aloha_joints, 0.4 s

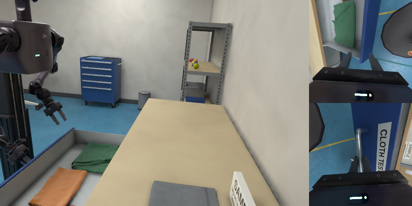R joints -25 30 -72 67 62 -2 -40, 156 -208 698, 78 0 -63, 63 1 78, 14. L joints -37 35 -67 116 62 -27 -76, 154 101 845, 57 -5 -82, -82 0 -57, 55. Torso joints 866. Base. Camera 929 -1123 1417, -12 95 -29, 99 14 6
[-0.649, 0.613, -1.166, 2.020, 1.083, -0.469, -1.327, 0.50, -0.434, 0.518, -1.257, 1.176, 1.088, -0.040, -0.692, 0.13, 0.866, 0.000, 0.000, 0.000]

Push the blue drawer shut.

[-0.647, 0.613, -1.165, 2.022, 1.081, -0.474, -1.327, 0.50, -0.381, 0.531, -1.234, 1.207, 1.033, -0.071, -0.700, 0.00, 0.866, 0.000, 0.000, 0.000]
